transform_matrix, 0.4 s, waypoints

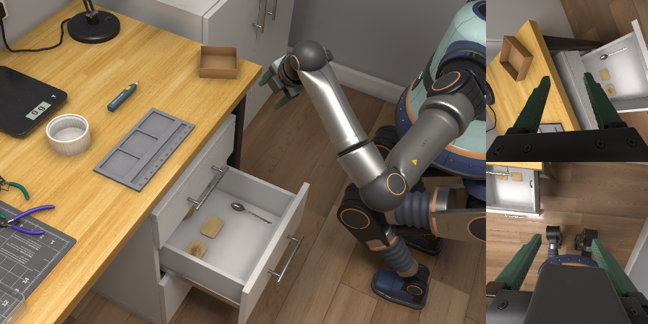R 407 59 691, 0 0 -100, 0 -100 0, 80. L 431 330 509, 41 -36 -84, -80 30 -52, 53. Camera 109 1222 1309, 26 -62 -74, -89 -45 7
right matrix: 1.000 -0.001 0.001 0.407 -0.001 -1.000 0.000 0.059 0.001 0.000 -1.000 0.691; gripper: 0.080
left matrix: -0.433 -0.801 0.412 0.431 -0.886 0.296 -0.356 0.330 0.163 -0.520 -0.839 0.509; gripper: 0.053

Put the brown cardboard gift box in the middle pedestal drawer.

right matrix: 1.000 -0.001 0.000 0.407 -0.001 -1.000 0.001 0.059 0.000 -0.001 -1.000 0.691
left matrix: -0.089 -0.962 0.260 0.490 -0.963 0.016 -0.268 0.284 0.253 -0.274 -0.928 0.514; gripper: 0.049
